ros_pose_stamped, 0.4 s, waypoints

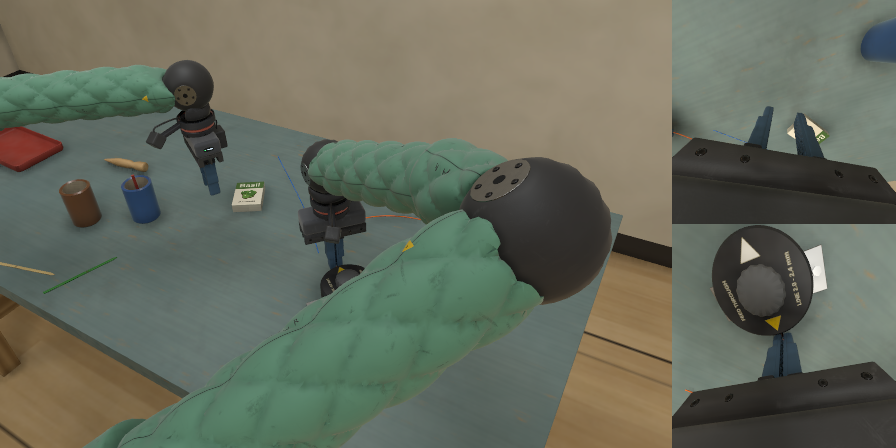R 689 -376 45, 0 0 -100, -49 87 0, 2. L 780 -103 128, 0 0 -100, 76 65 -1, 30. Camera -53 -599 742, 76 22 -62, 24 -97 -5
right_pose: {position: {x: 0.6886, y: -0.3764, z: 0.0453}, orientation: {x: -0.255, y: 0.967, z: -0.001, w: 0.000}}
right_gripper: {position: 0.0018}
left_pose: {position: {x: 0.7805, y: -0.1028, z: 0.1284}, orientation: {x: -0.419, y: -0.908, z: 0.003, w: 0.001}}
left_gripper: {position: 0.0305}

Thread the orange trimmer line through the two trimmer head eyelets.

right_pose: {position: {x: 0.6888, y: -0.3762, z: 0.0454}, orientation: {x: -0.254, y: 0.967, z: 0.001, w: 0.000}}
right_gripper: {position: 0.0298}
left_pose: {position: {x: 0.7803, y: -0.1030, z: 0.1285}, orientation: {x: -0.419, y: -0.908, z: 0.003, w: 0.001}}
